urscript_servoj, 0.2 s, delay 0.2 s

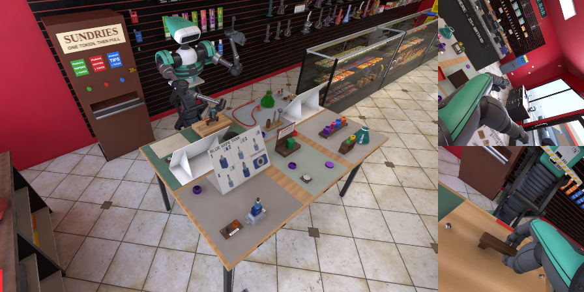R joints 72 4 -92 45 103 -104 -135, 432 -41 76, -5 -5 -100, -100 4 5, 15, tips 15 31 125, 24 60 125, 6 61 125, -10 43 56, -22 42 51. L joints 58 29 3 132 44 -88 121, 449 180 687, 56 -82 14, -83 -53 18, 96, tips 15 12 123, 21 -106 124, 4 -106 125, -13 -107 122, -28 -104 102. Torso joints 332. Base. Camera 1751 -944 1136, -62 45 -65, 60 80 -2
servoj([1.2577, 0.0769, -1.6005, 0.7932, 1.8025, -1.8111, -2.3476]) # right
rq_move(216) # right
set_thumb([0.015, 0.031, 0.125]) # right
set_index([0.024, 0.060, 0.125]) # right
set_middle([0.006, 0.061, 0.125]) # right
set_ring([-0.010, 0.043, 0.056]) # right
set_little([-0.022, 0.042, 0.051]) # right
servoj([1.0058, 0.5098, 0.0495, 2.3045, 0.7664, -1.5340, 2.1033]) # left
rq_move(0) # left
set_thumb([0.015, 0.012, 0.123]) # left
set_index([0.021, -0.106, 0.124]) # left
set_middle([0.004, -0.106, 0.125]) # left
set_ring([-0.013, -0.107, 0.122]) # left
set_little([-0.028, -0.104, 0.102]) # left
set_torso([0.332])
set_base([0.000, 0.000, 0.0000])

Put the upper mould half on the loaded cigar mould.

servoj([1.2570, 0.0733, -1.6003, 0.7867, 1.8015, -1.8122, -2.3492]) # right
rq_move(196) # right
set_thumb([0.015, 0.027, 0.125]) # right
set_index([0.024, 0.065, 0.126]) # right
set_middle([0.006, 0.066, 0.125]) # right
set_little([-0.021, 0.041, 0.051]) # right
